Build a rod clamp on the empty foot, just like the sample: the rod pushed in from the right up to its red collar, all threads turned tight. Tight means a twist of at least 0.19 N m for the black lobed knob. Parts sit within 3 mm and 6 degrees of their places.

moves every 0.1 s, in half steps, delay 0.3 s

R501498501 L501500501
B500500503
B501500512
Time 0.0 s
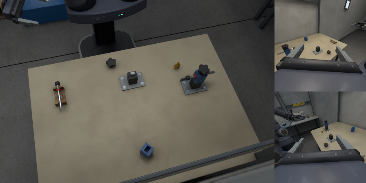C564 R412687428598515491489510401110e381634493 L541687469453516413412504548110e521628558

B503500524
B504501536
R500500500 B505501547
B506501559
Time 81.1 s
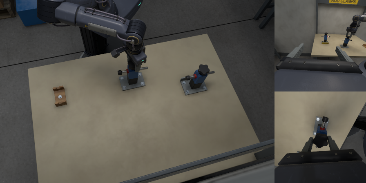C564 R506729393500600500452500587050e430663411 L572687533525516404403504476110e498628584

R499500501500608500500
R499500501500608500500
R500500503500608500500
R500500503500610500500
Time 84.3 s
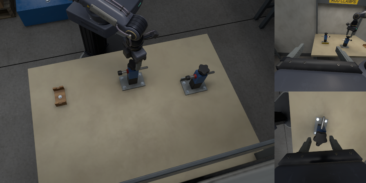C564 R506722394500600500553500415063e439643427 L572687532525516404403504476110e497628584

R516458594
R516472594
R514482584e531460598
R511490568e527474577
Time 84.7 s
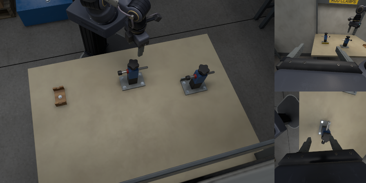C564 R508710405500600500553499415063e440635439 L572687533525516404403504476110e497628584

R507496539e513488542
R500500514
hold
hold
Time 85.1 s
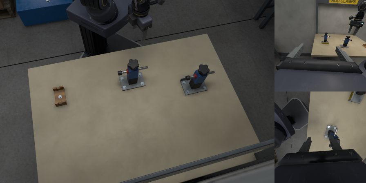C564 R511706421500600499553500415063e445627459 L572687533525516404403504476110e498628584

hold
hold
hold
hold
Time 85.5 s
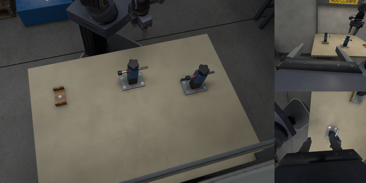C564 R511707422500600500553500415063e446627461 L572687533525516404403504476110e498628584

hold
hold
hold
hold
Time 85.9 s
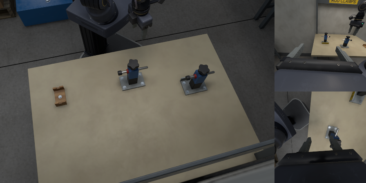C564 R511707422500600500553500415063e446627461 L572687533525516404403504476110e498628584

hold
hold
hold
hold
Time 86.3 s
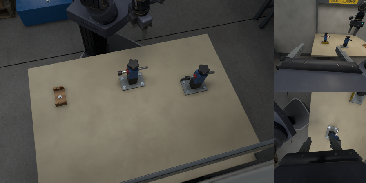C564 R511707422500600500553500415063e446627461 L572687533525516404403504476110e498628584

done
